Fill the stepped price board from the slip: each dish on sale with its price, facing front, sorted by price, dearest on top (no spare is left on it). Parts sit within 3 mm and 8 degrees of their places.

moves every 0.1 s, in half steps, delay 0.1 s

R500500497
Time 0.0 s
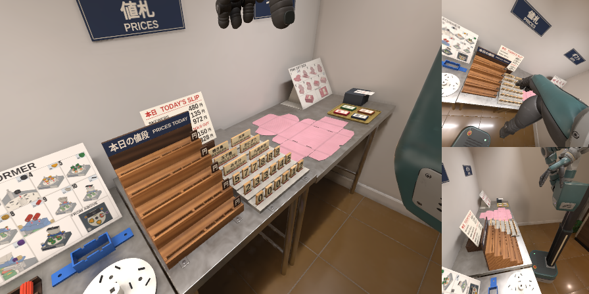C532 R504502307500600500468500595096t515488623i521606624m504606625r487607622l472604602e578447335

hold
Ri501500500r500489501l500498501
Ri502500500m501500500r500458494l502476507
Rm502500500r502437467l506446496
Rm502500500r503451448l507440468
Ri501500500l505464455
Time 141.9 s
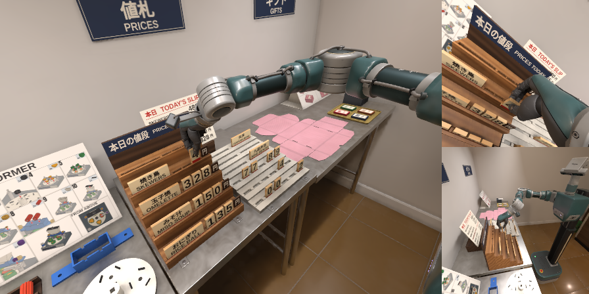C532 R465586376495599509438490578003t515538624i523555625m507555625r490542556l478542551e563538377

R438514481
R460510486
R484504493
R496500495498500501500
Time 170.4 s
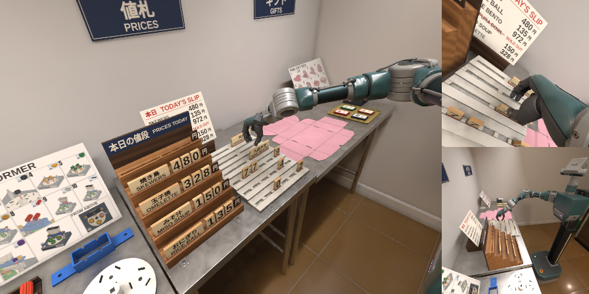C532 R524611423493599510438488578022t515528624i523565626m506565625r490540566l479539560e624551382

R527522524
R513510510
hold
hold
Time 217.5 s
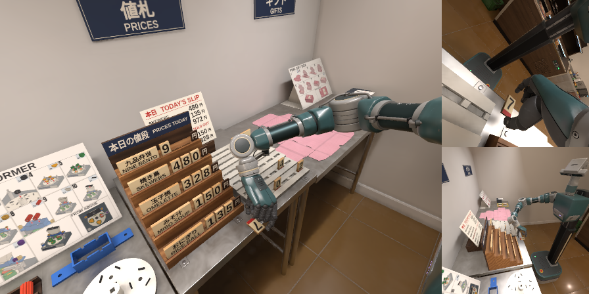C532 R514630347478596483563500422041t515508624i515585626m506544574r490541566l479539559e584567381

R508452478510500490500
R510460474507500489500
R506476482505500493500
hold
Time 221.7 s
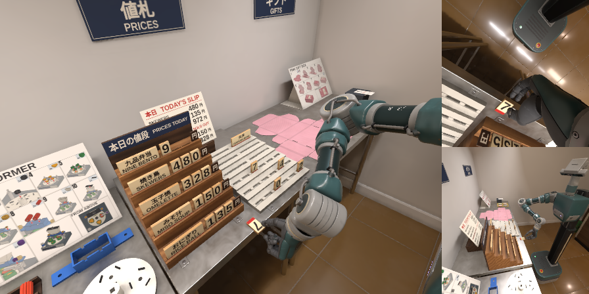C532 R519634337439540569523592467023t515528624i524565626m506565625r490540566l479539560e578571378

R504514492523502515500
R502512490521502514500
R501512492520502512500
R502512493516502510500
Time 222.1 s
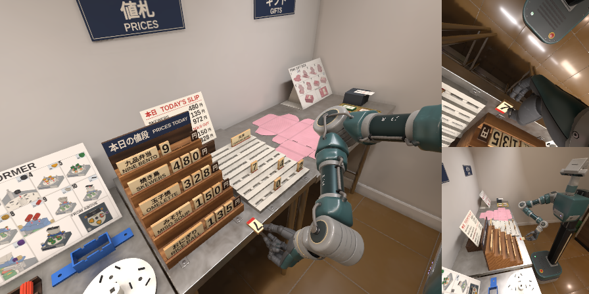C532 R519636336438524574514597481023t515528624i524565626m506565625r490540566l479539560e573578373

R502512493513502510500
R502510493512502508500
R502510493509502505500
R501508494508502504500
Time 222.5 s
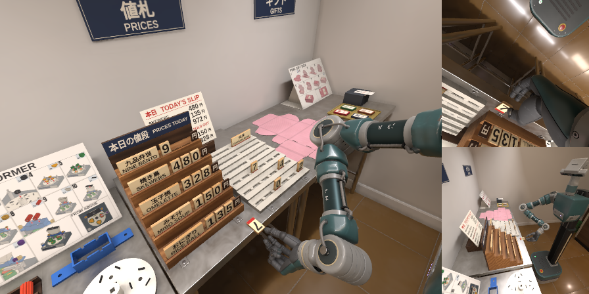C532 R520638335438514577508599489023t515528624i524565626m506565625r490540566l479539560e571582370

R501506494
R502506496
R502504496
R500502497
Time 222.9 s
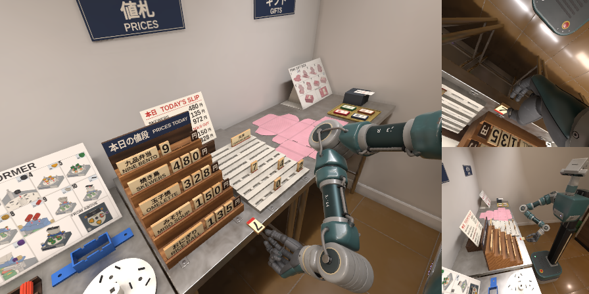C532 R520639334438512577507599491023t515528624i524565626m506565625r490540566l479539560e570584369

hold
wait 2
R499500498
R492498509501500502500e497488505
R484498518
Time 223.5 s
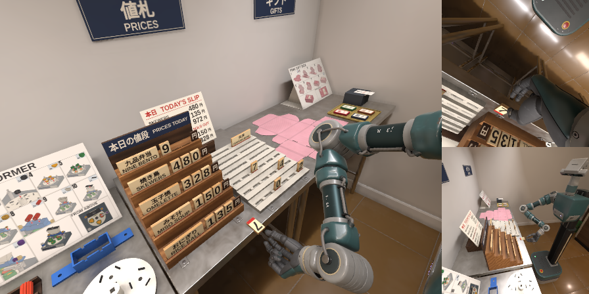C532 R519639335438511577507599491023t515528624i524565626m506565625r490540566l479539560e570583369

R482498522503500500500
R484500521
R484500515
R486500511
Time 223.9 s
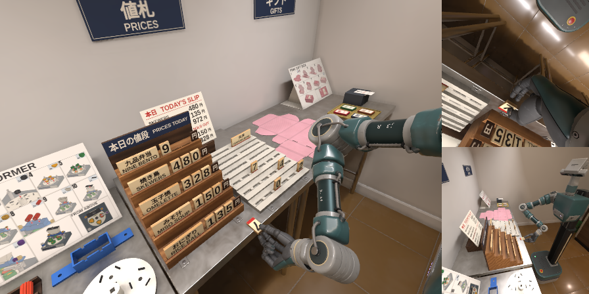C532 R516639340438510578507599492023t515528624i524565626m506565625r490540566l479539560e570580371

R492498506
hold
hold
Rt500502501i500496500m500498501
R499500498t500504501i500495500m500496501
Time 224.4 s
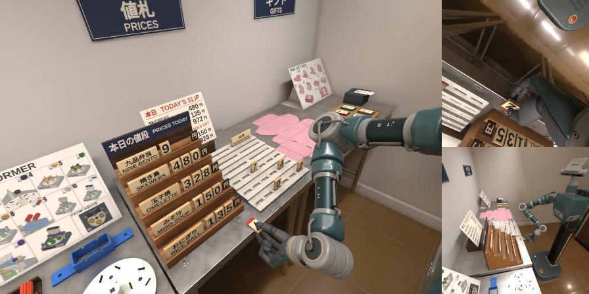C532 R515639341438510578507599492022t515528624i524564626m506565625r490540566l479539560e570579371

Rt500505500m500496500
Rt500506498i500496499m500497498l500500499
Rt500510497i499494498m500495498r500500497l500500497
Rt501513496i499492498m500493498l501500497
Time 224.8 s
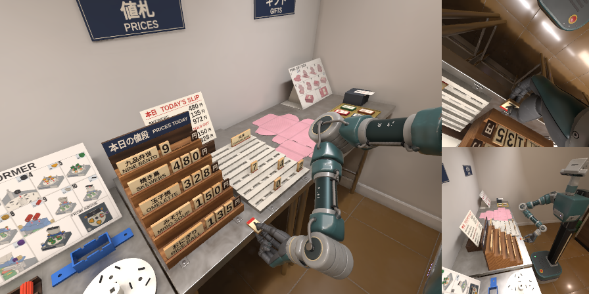C532 R515639341438510578507599492010t515534624i524559625m506560624r490540566l479539559e570579371

Rt501513496i499493498m500493498r500500497
Rt501512496r500500497l501501498
Rt501513496i499494498m500495498r500500497l500500498
Ri499493498r500500497l500500498
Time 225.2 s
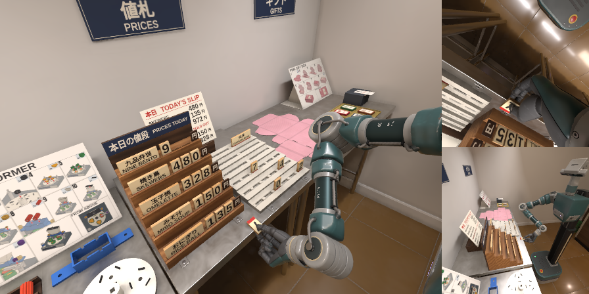C532 R515639342438510578506599492004t515537623i523556625m506557624r490540562l479540556e570579371

Rt501514495r500500497l500500498
Rl500501498
hold
Rt502514495r500501498l500501498
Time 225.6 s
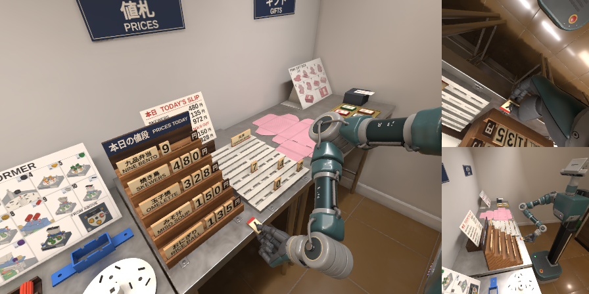C532 R515639342438510578506599492004t515538623i524556625m506557624r491540558l479540553e570579371

R499496498
R499492498
R499486498498502501500i498492497m499494498r499501499l500501499
R499482498498504501500
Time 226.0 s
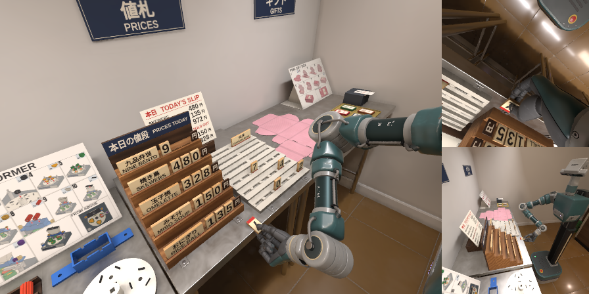C532 R515637341438511578506599491004t516538623i524556625m506557624r490541557l478541551e570579372

R499476498497506505500
R497468497493508508500r500502499
R497460497490512510500
R494456499490516513500
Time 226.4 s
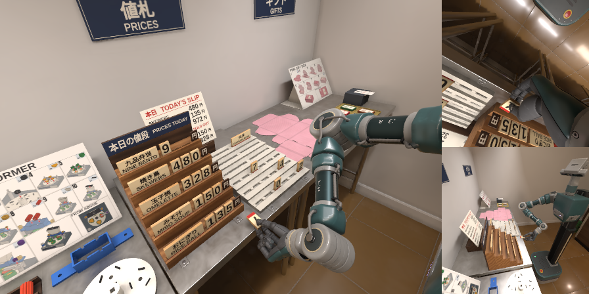C532 R514631342443511581500599486004t515538623i523556625m505556624r490543556l478542551e571577373

R491452502488518517500
R487448503485520520500
R485446504484522521500
R485446504484524521500
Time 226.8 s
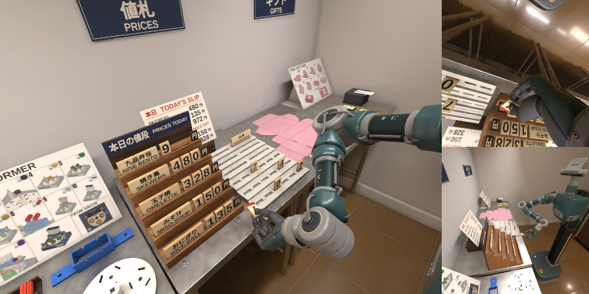C532 R512620343453514587484596476004t515538623i523556625m505556624r490543556l478542551e573576374

R484450505484524521500
R481452508483524524500
R480452511483524524500e502490506
R480454511482524522500
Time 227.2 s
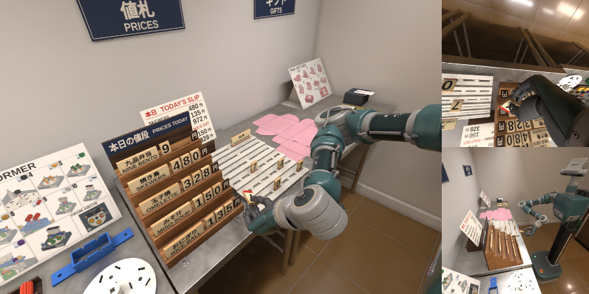C532 R509608346469520593460586468004t515538623i523556625m505556624r490543556l478542551e574575375

R478454510484524521500
R476456512484524521500
R476458512482524522500
R474458513482524522500
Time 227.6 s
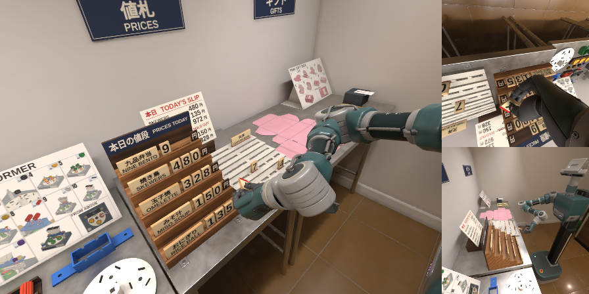C532 R505600349481528594443575466004t515538623i523556625m505556624r490543556l478542551e573574375

R473458514484524521500
R471460515485524523500
R471460515483524524500
R471462515482524522500
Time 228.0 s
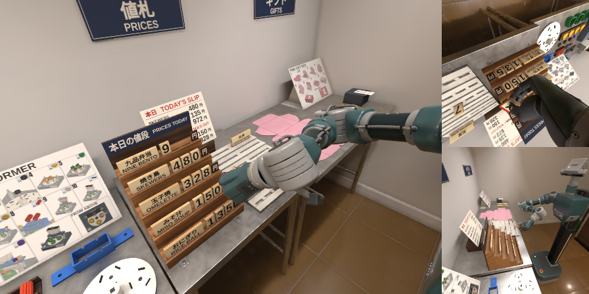C532 R499592353492538592426559469004t515538623i523556625m505556624r490543556l478542551e571574374

R473462517484524521500
R473462517484524521500
R470462517483522524500
R471464518483522524500
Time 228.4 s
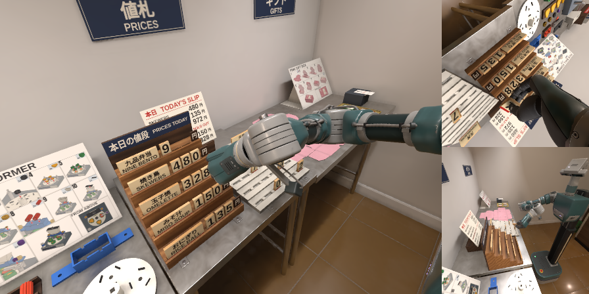C532 R493583357502551586411540478004t515538623i523556625m505556624r490543556l478542551e568574373

R471468518484524521500
R471470518484524521500
R471470518483524524500t501514495
R471472521483524524500
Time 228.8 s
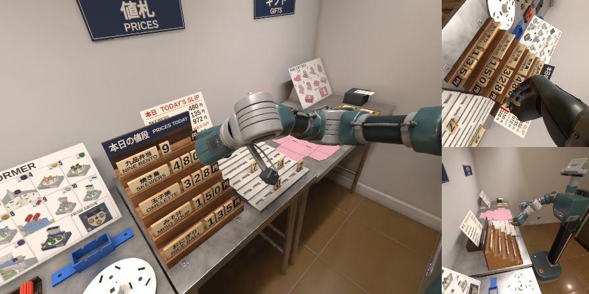C532 R488578361507562578403524490004t515538623i523556625m505556624r490543556l478542551e565574371

R471474521482524522500
R471474521484524521500e491486502
R471476521485524523500e493472508
R471480521483524524500e494480505
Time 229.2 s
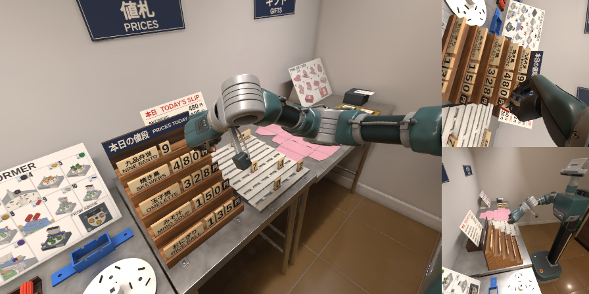C532 R481573366509573568400507506004t515538623i523556625m505556624r490543556l478542551e562572371

R471484521482522522500e497480505
R471486521482522522500e497480505
R472486523483524524500e498476507
R469490522483524524500e495482504
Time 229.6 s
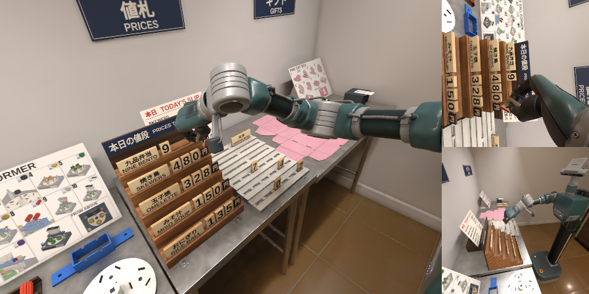C532 R475570371507583556403492524004t515538623i523556625m505556624r490543556l478542551e561567372

R469490522484524521500
R471494521482524522500
R472496523483524524500
R472498525482524522500
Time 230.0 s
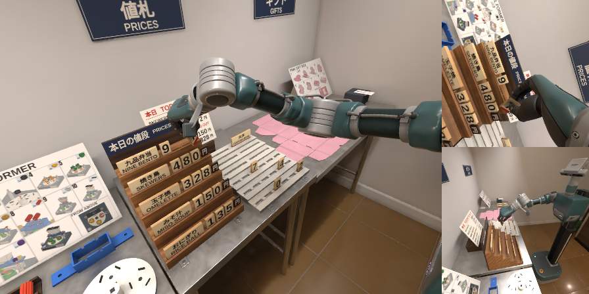C532 R469569376501590543412480543004t515538623i523556625m505556624r490543556l478542551e559567371

R470498524482524522500
R472500523485524523500
R474502521485522523500
R476504522485520520500
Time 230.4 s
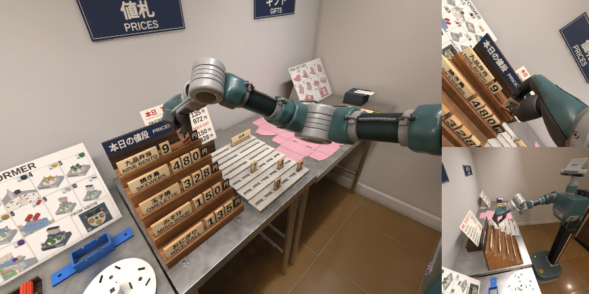C532 R461570382491595530427473562004t515538623i523556625m505556624r490543556l478542551e556570368

R478506518487518518500
R481508515490516516500
R484512513492514512500
R488514510493510508500
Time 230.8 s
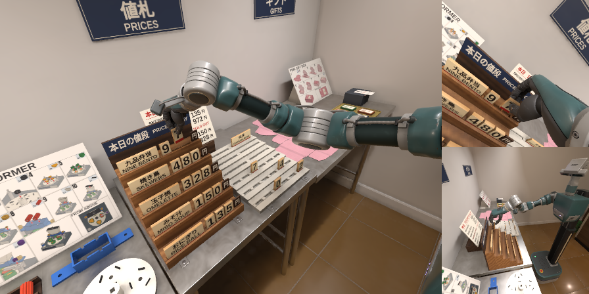C532 R458572386485596525437471572004t515538623i523556625m505556624r490543556l478542551e554572365

R491514505495506507500
R494512502498504504500
R496512501500502503500
R496512498
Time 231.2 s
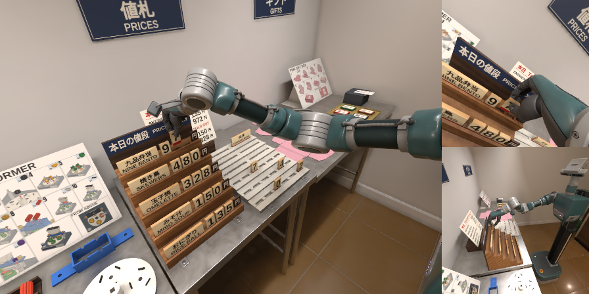C532 R456575387482596523440471575004t515538623i523556625m505556624r490543556l478542551e554574364

R499508498
hold
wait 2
R497500497
R496502498499498498500
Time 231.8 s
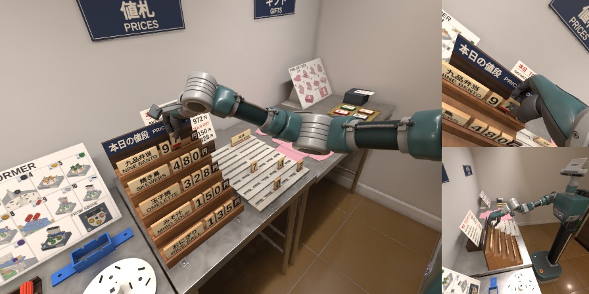C532 R456576387482596523440471575004t515538623i523556625m505556624r490543556l478542551e554575364

R494506499497496500500
R497508500
R500508497
R500506497
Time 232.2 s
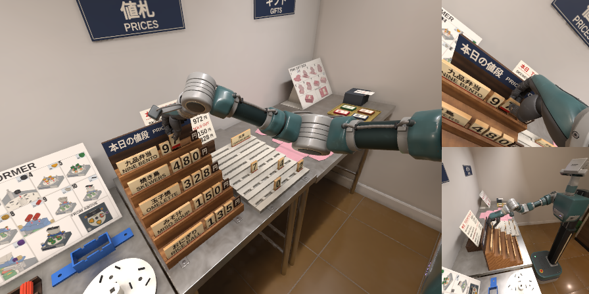C532 R455578388482596521439472574004t515538623i523556625m505556624r490543556l478542551e554575364

R500508497
R502510496
R501510494504500502500e505502503
R501510494505500503500
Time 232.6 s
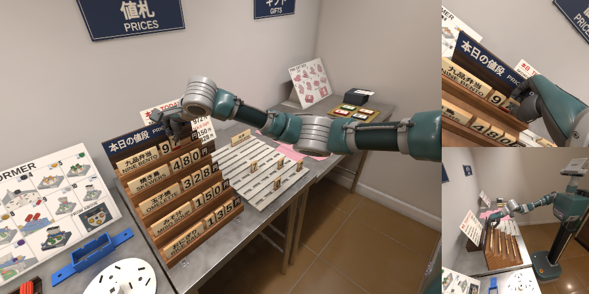C532 R455580388482596522439472574004t515538623i523556625m505556624r490543556l478542551e555576364

R502508496505500503500
R500508497505500503500
R500508497
R500510497501500502500
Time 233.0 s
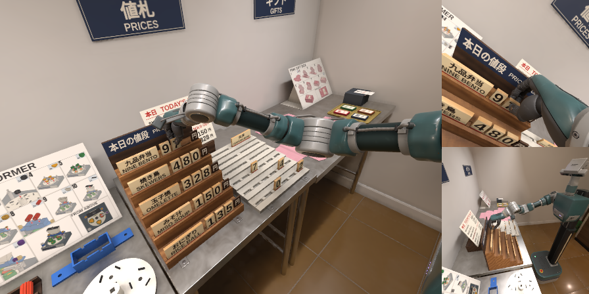C532 R455582387479594526440467573003t515538623i523556625m505556624r490543556l478542551e557578364

R500510497
R499500498
hold
R499500498
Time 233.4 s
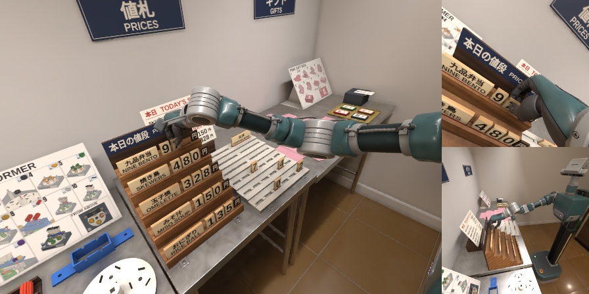C532 R455582387479594526440467573003t515538623i523556625m505556625r490543556l478542551e557578364

hold
hold
hold
Rt500513496m500494497
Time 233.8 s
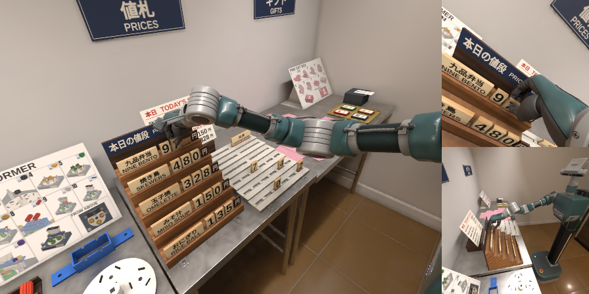C532 R455582387479594526440467573004t515538624i523556625m506557625r490543556l478542551e557578364

Rt500506498i500496499m500497499
Rt501500500i500501500m500501500
Rt500499500
Rt500499500i499502500m500502500
Rt500498500
Ri500501500
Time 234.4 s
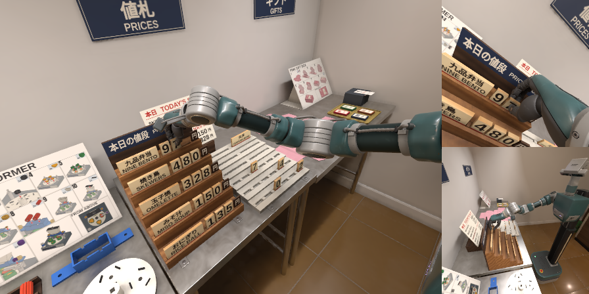C532 R455582388479594526440467573009t515535624i523559625m506559625r490543556l478542551e557578364

hold
Rt500499500i501502500m500501500r500499502l500499501
R500490497t500498500m500502500r500498506l501498505
R499474496r500498504l500498504
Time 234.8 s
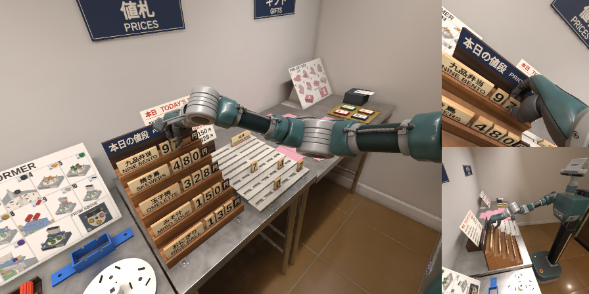C532 R455581388479594526440467573011t515534624i524560625m506560625r490542558l478541553e556578364

R503466497i500501500m501501500r500497504l501498504
R514470504t500498501i500502500m501502500r500498504l501499504
R534480511499500498500t500495501i500504500m500504500
R558486515i500504500m500504500l500500503
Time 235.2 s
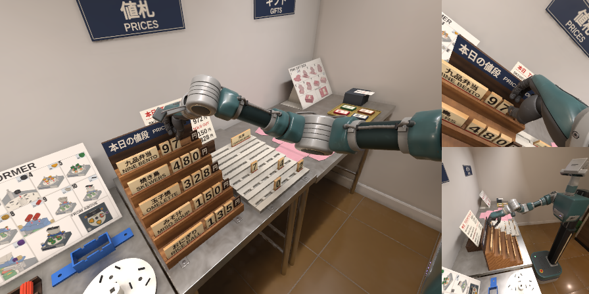C532 R459575389479594525440467573017t515531624i524563625m506563625r490539564l479539558e558576366

R579500516497500497500r500501502
R597516515
R603530512496500495500e591532524
R600538512493500495500e596528520
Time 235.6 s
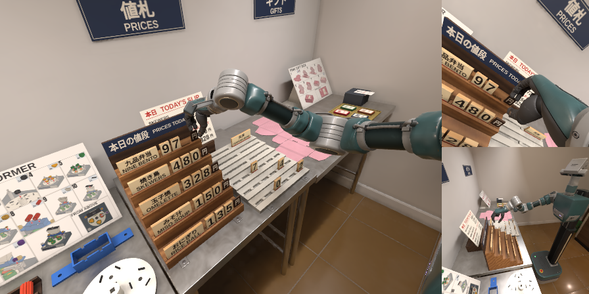C532 R478578392481595524439469573022t515528625i524565625m506565625r490540565l479539560e574582372

R598542510493500495500
R597544509495500494500
R597546509495500494500
R597548512495502494500
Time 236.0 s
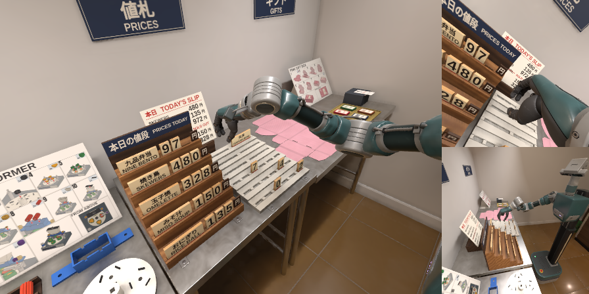C532 R503589395485597519438475575022t515528625i524565625m506565625r490540566l479539560e596588373

R597548512495502494500
R597548512493500495500
R597548512493500495500
R597548512495502494500e613482481
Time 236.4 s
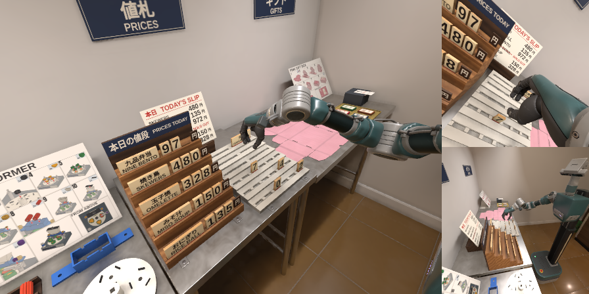C532 R522599398488598516438480576022t515528625i524565625m506565625r490540566l479539560e620590370

R597548512495502494500
R597548512495500494500
R597550512496500495500
R597550512496500498500
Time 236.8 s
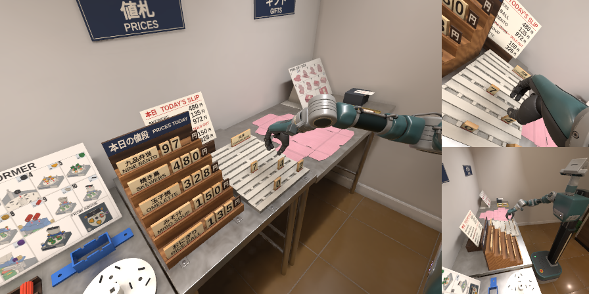C532 R543610401492599513438485577022t515528625i524565625m506565625r490540566l479539560e644581363

R591548511
R583546510499502498500
R563536508
R542524507499500498500
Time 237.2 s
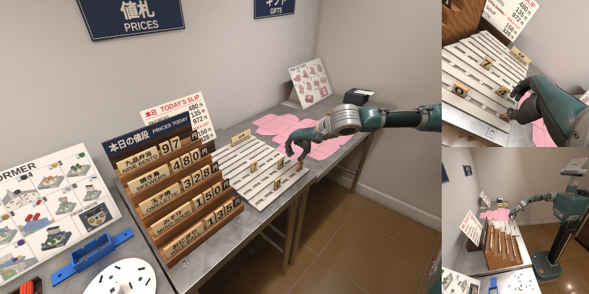C532 R561619403492599511438486577022t515528625i524565625m506565625r490540566l479539560e660566358

R523514502
hold
R502500499
hold
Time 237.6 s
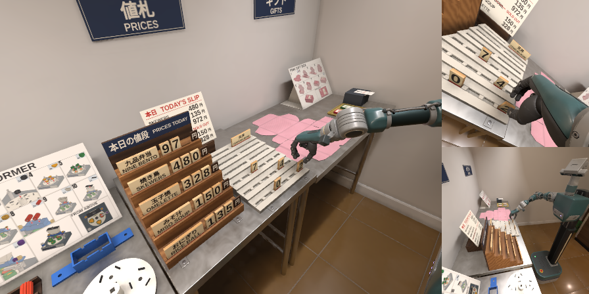C532 R564621404493599511438487577022t515528625i524565625m506565625r490540566l479539560e662562357

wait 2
R500510497
R500522497502500499500
R500526497
R499522496t500504500i500497500m500498500
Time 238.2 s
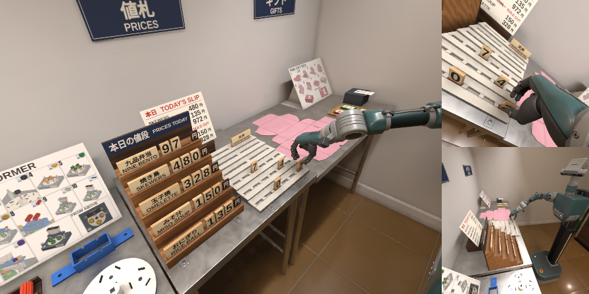C532 R565625404493599511438487577022t515528625i524565625m506565625r490540566l479539560e662564357

R499514496t500504499i500499500m500499500
Rt501509498i500497499m500497499r500500499l500501499
Rt500502500i500497500m500497500r500500501l500501500
Rt500503500i500498500m500499500r500501500l500500499
